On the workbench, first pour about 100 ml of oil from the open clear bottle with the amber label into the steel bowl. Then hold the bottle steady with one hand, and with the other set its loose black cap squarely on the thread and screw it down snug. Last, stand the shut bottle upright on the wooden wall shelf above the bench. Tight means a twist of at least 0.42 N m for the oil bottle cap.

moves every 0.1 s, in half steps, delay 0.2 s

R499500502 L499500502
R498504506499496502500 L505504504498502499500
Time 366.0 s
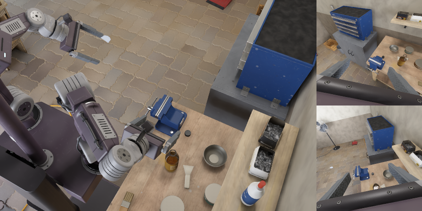C558 R503707360540559570588497452110e442669366 L441723457574566513495526403110e357670394

R494512510497490503500 L512512510496504499500
R487526521495476509500 L527526524490508496500
R480542533493462515500 L542540537487512494500
R473558537489450519500 L555556550484514488500
R467568538485440521500 L560570562483512483500
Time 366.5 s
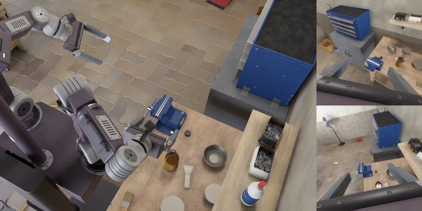C558 R501710363529563572593500463110e442669365 L445726459576565507491521403110e361669399

R463570534485436521500 L556578570484508481500
R458570527485434521500 L548582573487504478500
R457568519483434520500 L538584570490502478500
R460564510483434517500 L529588570493498478500
R462562504481434516500 L521592568496492478500
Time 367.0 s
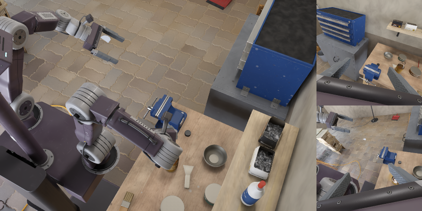C558 R492729372476572565597517517110e452669357 L460746475584553491484509402110e376676429

R466560500483434514500 L512596569497488479500
R471560496481434513500 L505598565500486482500
R475558492482434511500 L497602561500484484500
R481554489482434511500 L490604557502482486500
R486550485484434510500 L482606551505480488500
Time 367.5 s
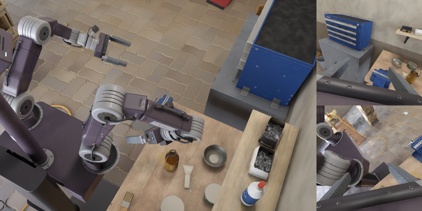C558 R484745372436573525567537564110e467672358 L465771492593537495492507401110e384696454

R493550483484432510500 L476608546505480491500
R496548483485432508500 L472610539505478494500
R502548486487432509500 L467604532507478495500
R509546487487432509500 L466594524507480498500
R513544491487432509500 L471572515506484500500
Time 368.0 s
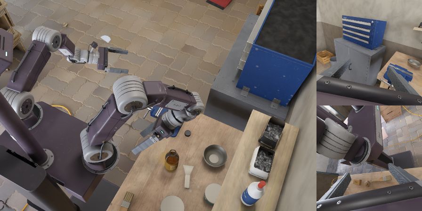C558 R482759369430566471515552584110e479678370 L460799505595528512509510401110e385721467

R518544494488432508500 L479546509503490500500
R523544498488432508500 L489522504502494501500
R524542502487434509500 L494508500
R526542507488434511500
R529544512490432512500
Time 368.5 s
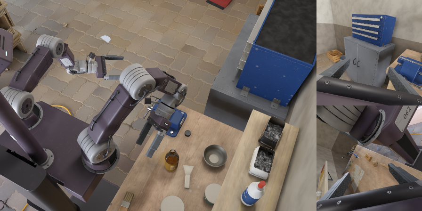C558 R487771368457553427460561568110e483687389 L455813508594527522519513403110e384735471

R528544519488432514500
R529546525488432514500
R526548531487432515500
R524550534486434517500
R521552537486434517500
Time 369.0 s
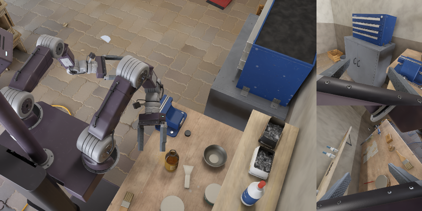C558 R495783373504540409422559523110e478698408 L455813508594527523520513403110e384735470

R519554540484434518500
R512558542483436520500
R507562543482436521500
R503566542482436521500
R499568538479438521500
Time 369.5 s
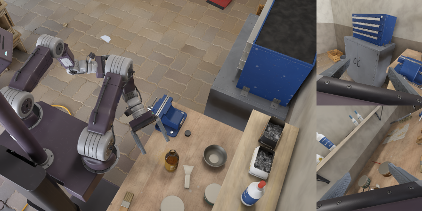C558 R500798384551531420417543464110e464713424 L455813508594527522520513403110e384735470

R494574534476438524500
R492582528473440525500
R493586518475446523500
R498586506476454522500
R503570497481468518500
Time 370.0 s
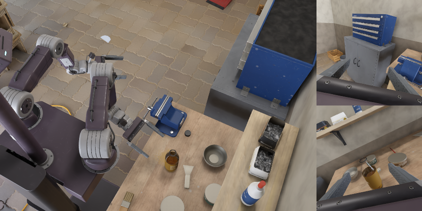C558 R499818393582530451445515418110e445732431 L455813508594527522519513403110e384735470

R508548491491482511500
R508524491
R504508495500498503500
hold
R500498497
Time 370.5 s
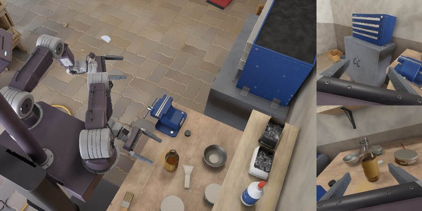C558 R500831393587534465463500407110e439747431 L455813508594527522519513403110e384735470

hold
hold
hold
L501496496
R500498497
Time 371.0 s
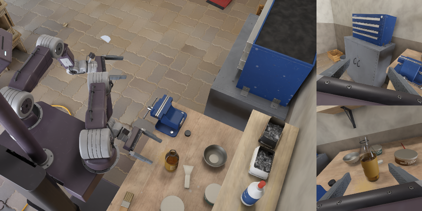C558 R501831393587534465463500407110e439746431 L455813508594527522519513403110e384735470

L501496496
hold
hold
R503500497500500500486
R515506492
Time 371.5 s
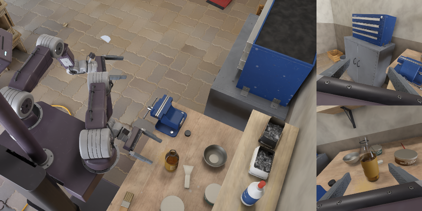C558 R500831392587534465463500407110e439746431 L455813508594527522519513403110e384735470

R529512485
R545520478
R560526473
R567528471
R567526471
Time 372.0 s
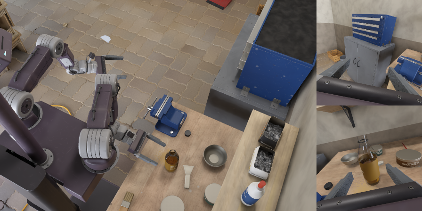C558 R506834390587534465463499407096e447750431 L455813508594527522519513403110e384735470

R559522474
R551518478
R537514485
R522508490
R510502495
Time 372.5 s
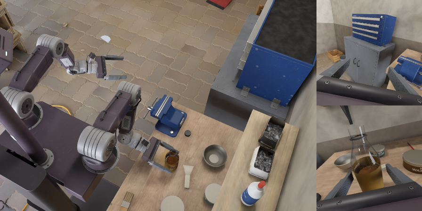C558 R523841383587534465462499407096e469757426 L455813508594527522519513403110e384735470

hold
hold
hold
hold
R498498499500502500493
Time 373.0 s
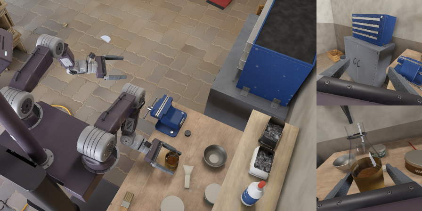C558 R525842382587534465463500407096e474758424 L455813508594527522519513403110e384735470

hold
hold
R500500497501500498493
hold
R500500497500498500493
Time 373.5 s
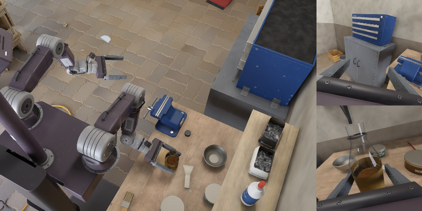C558 R525841382587534464462500407084e474758424 L455813508594527522519513403110e384735470

R498498499
R498498499500500500493
hold
R498498499500500500493
hold
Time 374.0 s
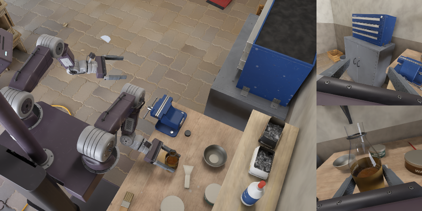C558 R525842382587534465463500407070e474758424 L455813508594527522519513403110e384735470

R500498497500500500493
hold
hold
R498494499
R498484499500500500493
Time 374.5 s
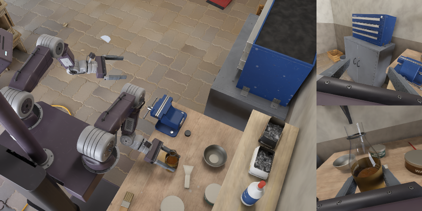C558 R525842382587534465463500407062e474758424 L455813508594527522519513403110e384735470

R498464499500500500504
R500440497500502500500 L497498497
R506420502
R515408507501504498500
R528406516503504497500
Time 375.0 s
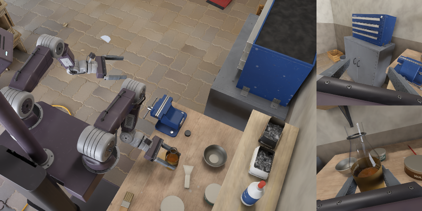C558 R526833382587535465462500407061e474751425 L455813508594527522519513403110e384735470

R543414527505504497500
R560434538510506498500
R573458547515506497500
R579484552520506496500
R580504554522506496500
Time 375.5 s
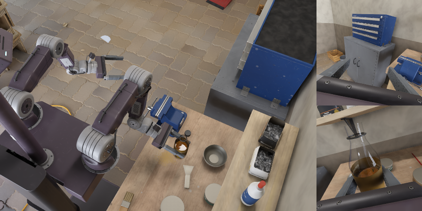C558 R537813389585537462458505409061e481726421 L455813508594527522519513403110e384735470

R581520556524504497500
R578532557525504495500
R575540554528504495500
R572546551530504496500
R572548551531502495500
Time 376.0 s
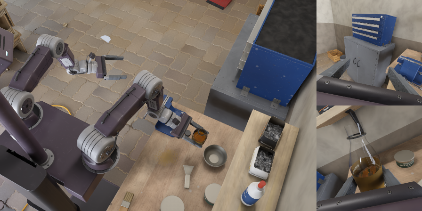C558 R557815402584540464453522414061e490726415 L455813508594527522519513403110e384735470

R569550552532502493500
R566550549535502493500
R559546545536502495500
R550540540536502495500
R542534537536502492500
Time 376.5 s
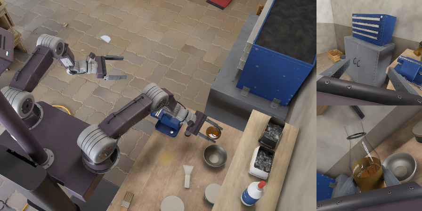C558 R578829416586544473452549428062e496742411 L455813508594527522519513403110e384735470

R533526529536500492500
R523518522536500492500
R513512519536500492500
R505508515536500492500
R500506516535500493500
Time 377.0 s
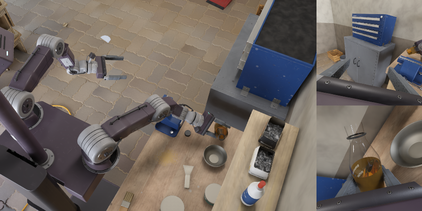C558 R589836423589544485455573448062e498756407 L455813508594527522519513403110e384735470

R498506514535500493500
R497506513533500492500
R499504510529498494500
R499500507522498496500
R497498503515500497500
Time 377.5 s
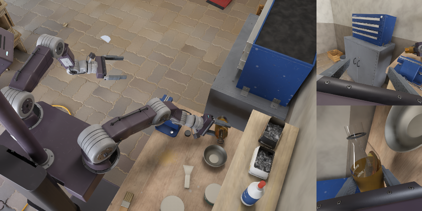C558 R590839427592540498461588473062e499759405 L455813508594527522519513403110e384735470

R496498502510500498500
R497496500504500498500
hold
hold
hold
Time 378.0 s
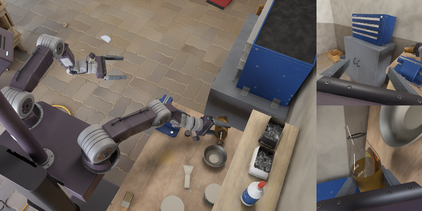C558 R590839428593538502463591482062e499761404 L455813508594527522519513403110e384735470

hold
hold
R494494498
hold
hold
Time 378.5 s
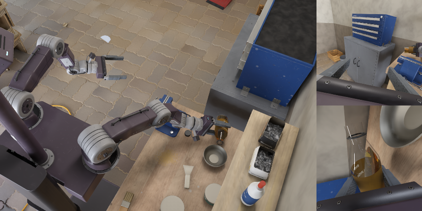C558 R590839428593538502463591482062e499760404 L455813508594527522519513403110e384735470

R496496499
hold
hold
hold
hold
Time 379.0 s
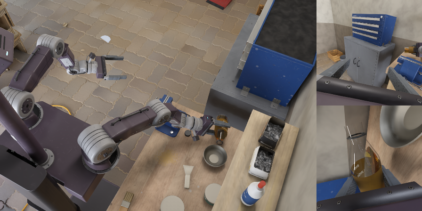C558 R590839428593538502463591482062e499760404 L455813508594527522519513403110e384735470

R499498502511500496500
R499498504521500494500
R496488505526500494500
R497478503526500494500
R497474500524500494500
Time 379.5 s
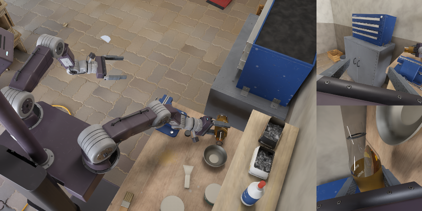C558 R590839429594535506466594491062e499761404 L455813508594527522519513403110e384735470

R498476499520500496500
R498482499513500498500
R497490497
R497492497501500498500
R497494500501500498500
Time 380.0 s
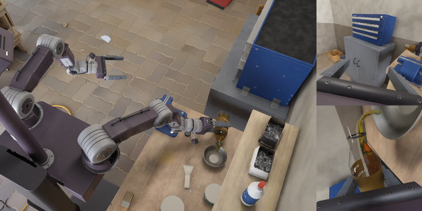C558 R590835430595530511469595507062e501759403 L455813508594527522519513403110e384735470

R497494500
R496494499503500500500
R497494497
R497494497501500498500
R498494499501500498500
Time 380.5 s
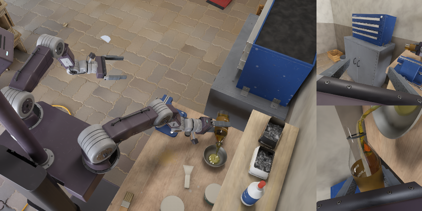C558 R590834430595529512470595508062e501758403 L455813508594527522519513403110e384735470

R497494500503500500500
R497494497503500500500
R497494497
R497494497501500498500
hold
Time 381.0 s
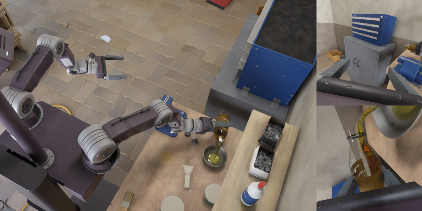C558 R590834429595529512470595510062e501758403 L455813508594527522519513403110e384735470

R496494499503500500500
hold
R498494499501500498500
R498494499501500498500
R497494497
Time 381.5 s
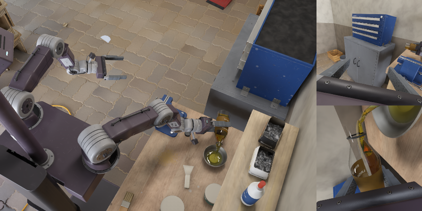C558 R590833430595528513471595511062e501757403 L455813508594527522519513403110e384735470

R496494499503500500500
R497494497
hold
R497494497501500498500
hold
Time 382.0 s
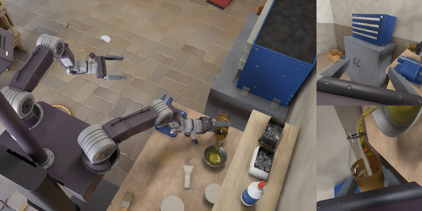C558 R590833429595527513471595512062e502757403 L455813508594527522519513403110e384735470

R496494499503500500500
R497494500503500500500
R498494499
hold
R497508497490500502500
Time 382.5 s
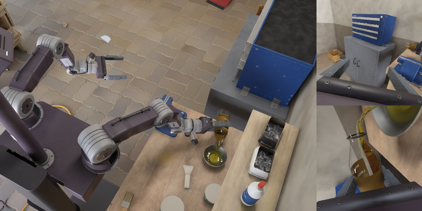C558 R590832430595527513472595514061e502757403 L455813508594527522519513403110e384735470

R497524500476500506500
R496532499468500507500
R496528499468500507500
R497516495468500507500
R495502493471500506500
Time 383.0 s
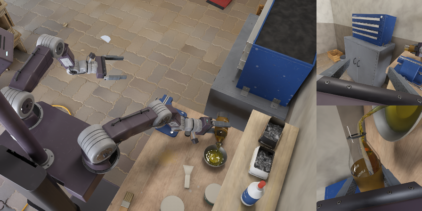C558 R590838429594532508468595498061e500760403 L455813508594527522519513403110e384735470

R495494493482500506500
R497494497
hold
R496496499501500498500
hold
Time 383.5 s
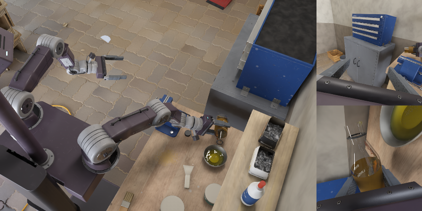C558 R590839429592538502463591482061e499760404 L455813508594527522519513403110e384735470

R498496499
hold
hold
hold
hold
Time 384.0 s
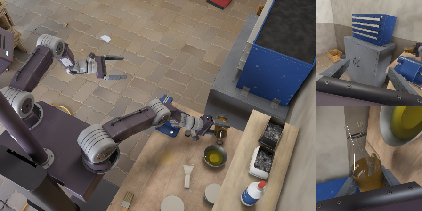C558 R590839429593538502463591482061e499760404 L455813508594527522519513403110e384735470

R495494496493500502500
R495492493485500503500
R495490490475500505500
R495490485471500506500
R494490482467500508500
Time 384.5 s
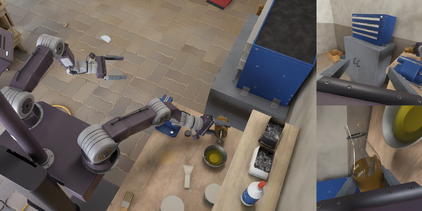C558 R590838428592539500462589475061e499759405 L455813508594527522519513403110e384735470

R493490481465500507500
R487490484465500507500
R485490487467500508500
R475486486467500508500
R463482481465500507500
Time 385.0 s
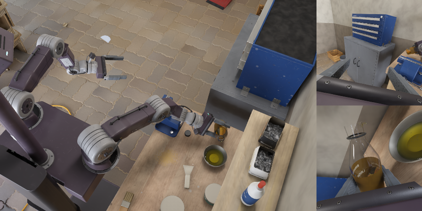C558 R588837424589544487456574449061e498756407 L455813508594527522519513403110e384735470

R449478477465500507500
R438472473466498505500
R427468468465498507500
R419464465465498507500
R412462461466500505500
